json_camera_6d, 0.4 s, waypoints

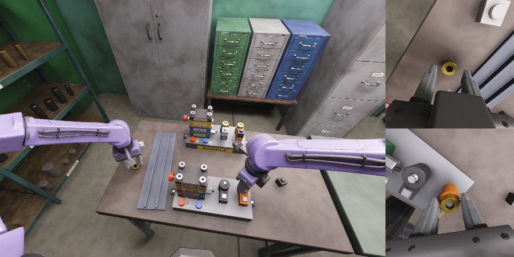R 187 199 568, 0 67 74, 77 -48 43, 40. L -259 153 708, 0 67 74, 94 -26 24, 46. Base. Camera 669, 0 -67 -74
{"right": {"position": [0.187, 0.199, 0.568], "rotation": [-0.638, -0.570, 0.518, 0.770, -0.475, 0.425], "gripper": 0.040}, "left": {"position": [-0.259, 0.153, 0.708], "rotation": [-0.354, -0.691, 0.630, 0.935, -0.263, 0.237], "gripper": 0.046}, "base": [0.000, 0.000, 0.000]}

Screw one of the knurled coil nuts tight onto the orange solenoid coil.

{"right": {"position": [0.187, 0.199, 0.568], "rotation": [-0.898, -0.324, 0.297, 0.440, -0.670, 0.598], "gripper": 0.040}, "left": {"position": [-0.259, 0.153, 0.708], "rotation": [-0.354, -0.691, 0.630, 0.935, -0.263, 0.237], "gripper": 0.046}, "base": [0.000, 0.000, 0.000]}
